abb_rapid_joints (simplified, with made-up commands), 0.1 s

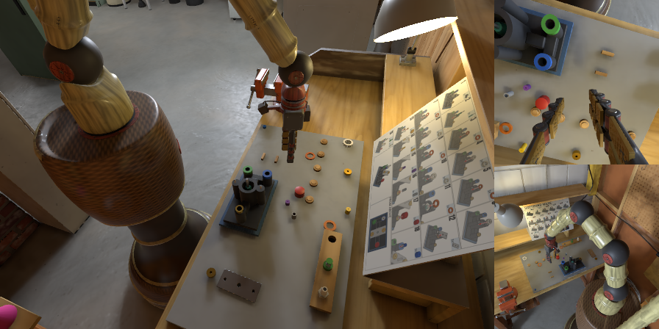R joints 25 21 39 88 -1 33 -3, 529 -239 905, -2 0 -100, 37 93 -1, 44. Torso joints 294. Base. Camera 244 -775 1522, 17 65 -74, 94 -34 -8
MoveAbsJ [25.4,20.9,38.9,87.5,-0.8,33.2,-2.9], v10, fine, tool0;
g_MoveTo 43.6;
Set_torso [293.8];
Set_base [0.0,0.0,0.0];

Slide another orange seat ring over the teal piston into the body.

MoveAbsJ [22.3,26.3,38.0,82.3,0.0,33.1,-5.4], v300, fine, tool0;
Set_base [0.1,-0.1,0.0];
